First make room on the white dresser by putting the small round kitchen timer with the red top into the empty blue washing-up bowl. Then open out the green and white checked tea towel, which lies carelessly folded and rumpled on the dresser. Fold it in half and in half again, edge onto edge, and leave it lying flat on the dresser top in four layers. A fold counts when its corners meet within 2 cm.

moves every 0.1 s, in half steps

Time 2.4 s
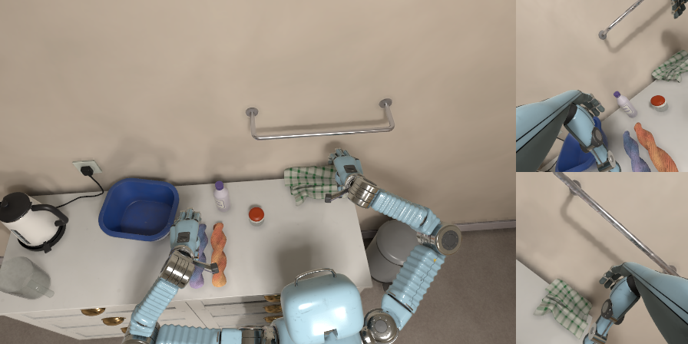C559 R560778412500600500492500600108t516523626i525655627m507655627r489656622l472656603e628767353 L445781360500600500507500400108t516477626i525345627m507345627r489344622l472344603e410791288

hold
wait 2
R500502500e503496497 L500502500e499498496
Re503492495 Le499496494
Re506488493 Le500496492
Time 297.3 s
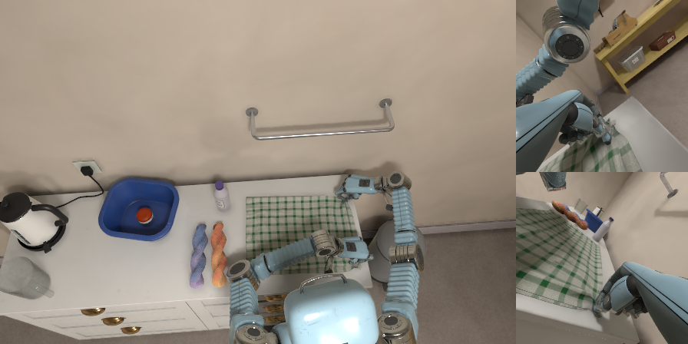C559 R581848428495600502403494524000t518575626i519590627m507569567r490564558l478562551e614804349 L584849362496600499401496489000t517428626i518399625m507430579r491437567l480440559e480820338

L496506499t500488499i501510499m501501496r499500496l501500497
L496506499t499493497i500505500r499500496l501500497
Lt498498498i499501501r499500496l500500497
L496508501t497498499i500505501m501501496r500500496l500500497
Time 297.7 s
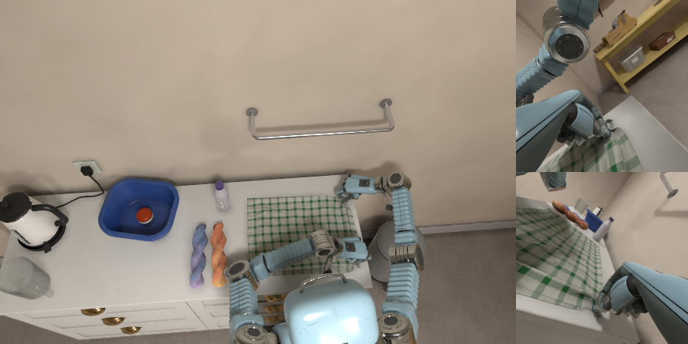C559 R581848428495600502403494524000t518575626i519590627m507569567r490564558l478562551e614804349 L584849362496600499401496489000t519420625i518403625m507432578r491438563l479439555e480820338

L496506499i500503501m501501496r500500496l500500497
Lt497498500m501501498r500500499l501500499
L494508501t497499500i500500501m501501500r500500503l501500502
Lt497504500i500499501m500499504r500499511l501500510
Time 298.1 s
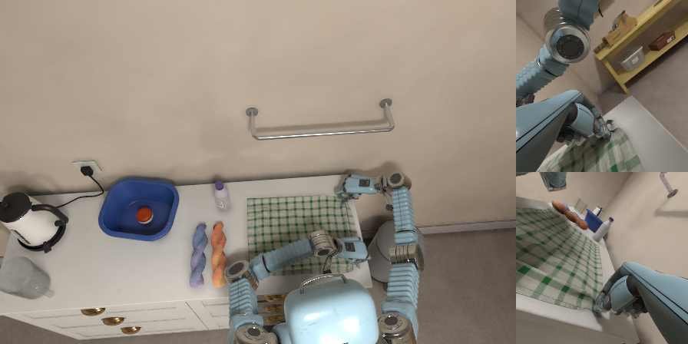C559 R581848428495600502403494524000t518575626i519590627m507569567r490564558l478562551e614804349 L583849362496600499401496489000t519421626i518403627m507432578r491438563l479439555e479820338

L494508501
L494510501t497504500i499499501
L494510499t497498500
hold
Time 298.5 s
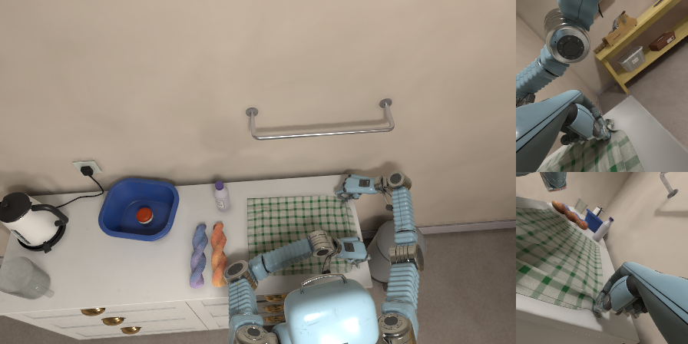C559 R581848428495600502403494524000t518575626i519590627m507569567r490564558l478562551e614804349 L583849361496600499401496489000t518423626i517401627m506432580r491437571l479439563e479820338

L496508501i499499501
Lt498500500
L498510502t498503500
hold
hold
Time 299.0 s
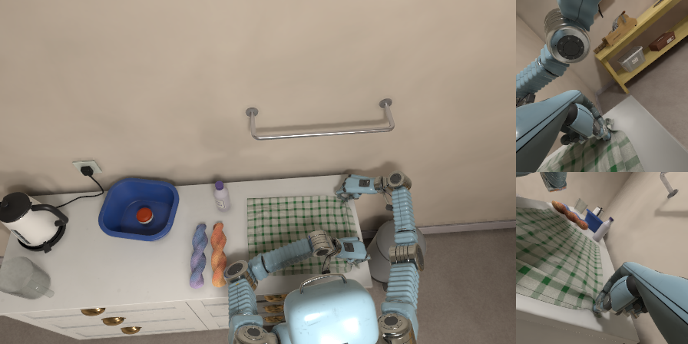C559 R581848428495600502403494524000t518575626i519590627m507569567r490564558l478562551e614804349 L582849361496600499401496489000t518424627i517400627m506431580r491437571l479439563e478820338

Lt499495500
hold
hold
Lt498497499
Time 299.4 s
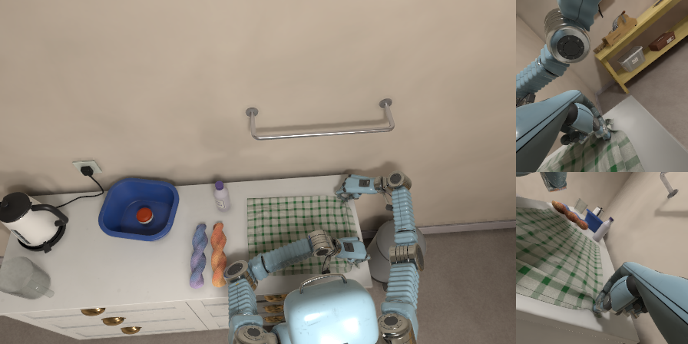C559 R581848428495600502403494524000t518575626i519590627m507569567r490564558l478562551e614804349 L582849361496600499401496489000t518422627i517399627m507430581r491437571l479439563e478820338

Lt498494498
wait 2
Li500500501
hold
Lt498500500
Lt499495498i501506499m501502499r500500499l501500498
Lt499488495i502514496m501501496r500500496l501500496
L498508500t500483493i503519494
